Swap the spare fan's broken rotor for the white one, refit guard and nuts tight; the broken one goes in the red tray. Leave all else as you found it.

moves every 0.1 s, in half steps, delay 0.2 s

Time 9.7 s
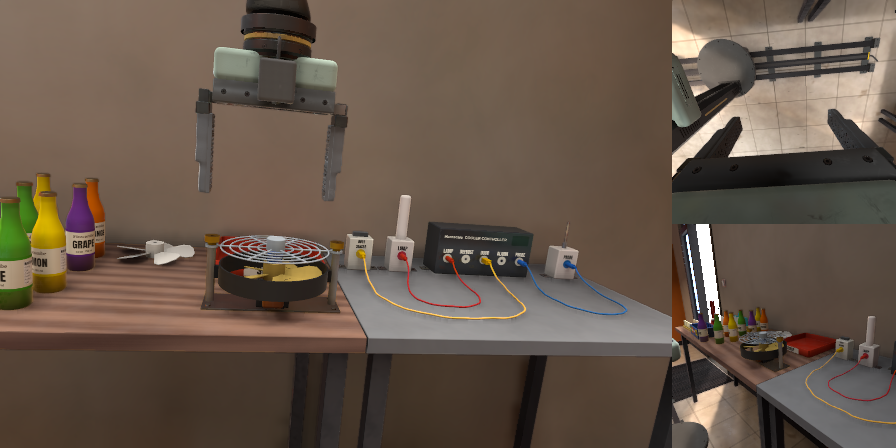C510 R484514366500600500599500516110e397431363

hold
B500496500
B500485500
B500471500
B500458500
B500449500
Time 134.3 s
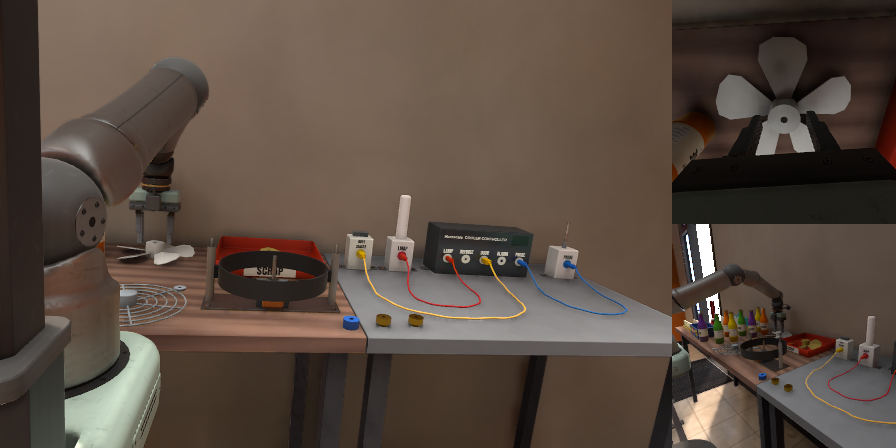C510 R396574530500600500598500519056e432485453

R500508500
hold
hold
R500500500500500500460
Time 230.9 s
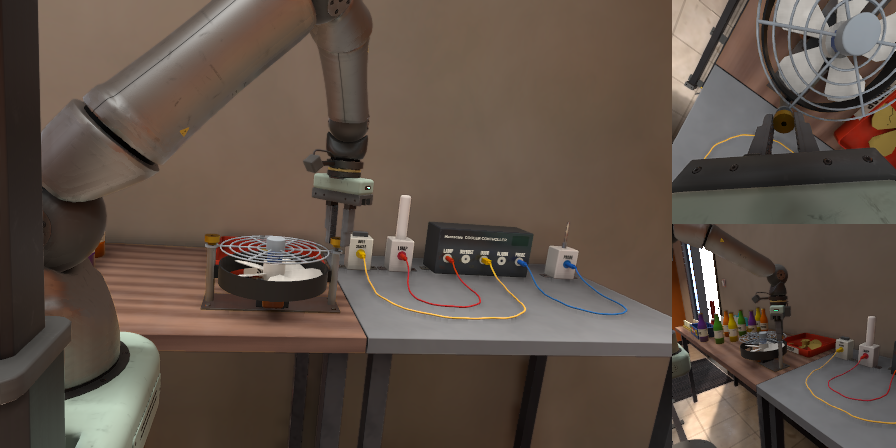C510 R506550471500600500421500561025e489456390

R500502500
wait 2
R500502500502546499500
R500502500502592499500
R500502500500606500500
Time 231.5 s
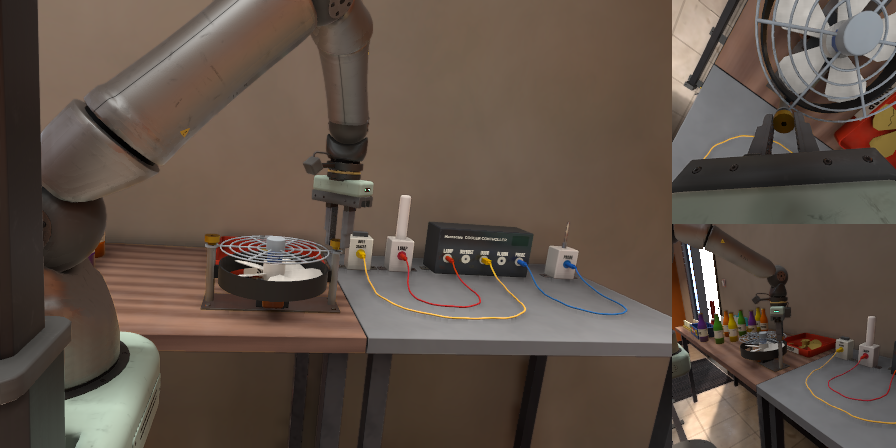C510 R506550471500600500430500572025e488455390

R500502500500608500500
R500502500500608500500
R499502498500608500500
R499502498500608500500e474488515
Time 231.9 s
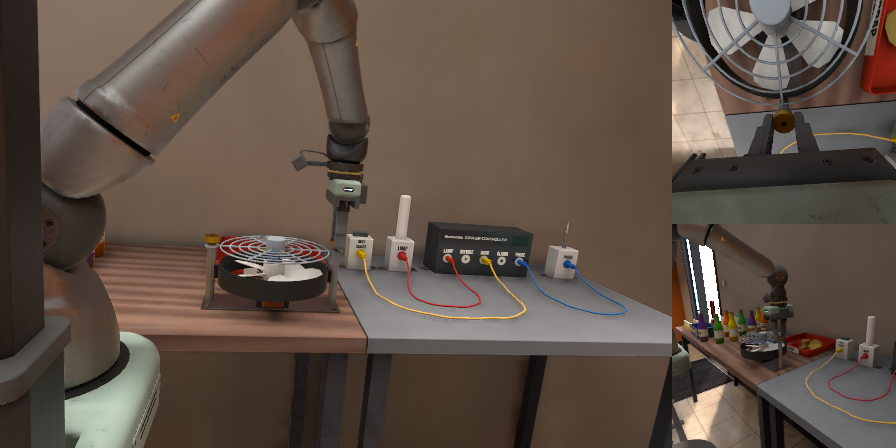C510 R506550471500600500506500600025e481450395

R499502498500606500500
R499502498500608500500
R498502501500608500500
R498502501500608500500
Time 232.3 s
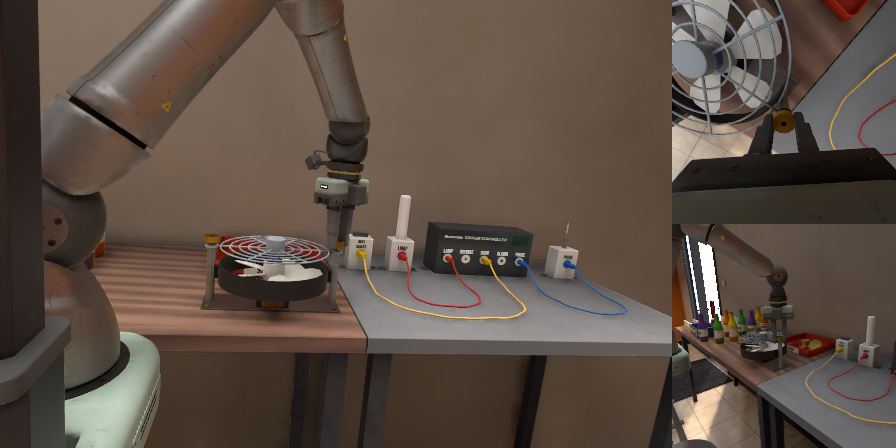C510 R506550471500600500578500563025e474448398

R498502501500606500500e480494513
R498502501500606500500
R498502501500608500500
R498502501500608500500
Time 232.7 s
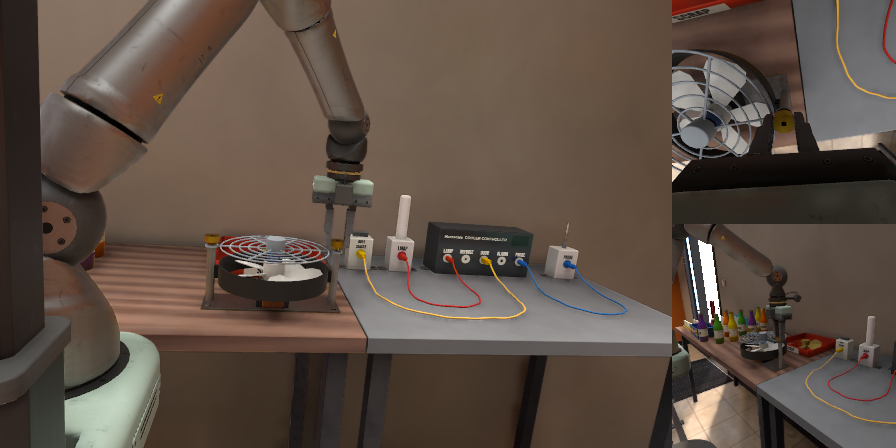C510 R506550471500600500600500495025e470446401

R498502501500608500500
R498502501500606500500
R498502501500606500500
R500502503500608500500e485500514
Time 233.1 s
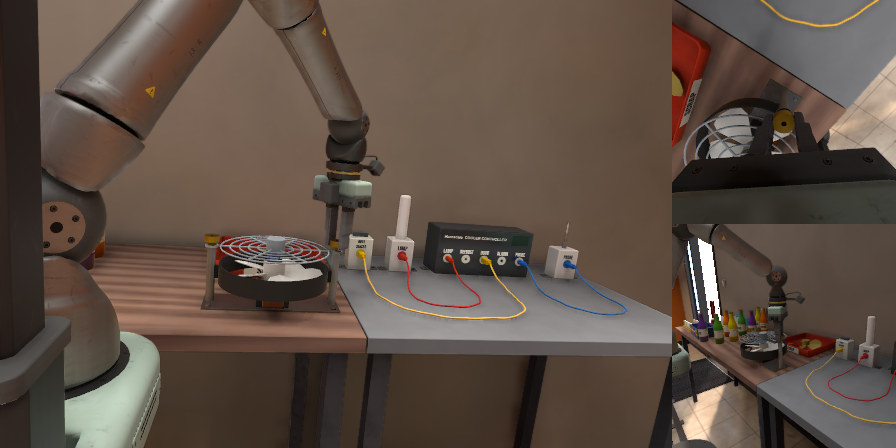C510 R506550471500600500555500417025e463445405

R501502502500608500500
R501502502500608500500
R501502502500608500500
R501502502500606500500
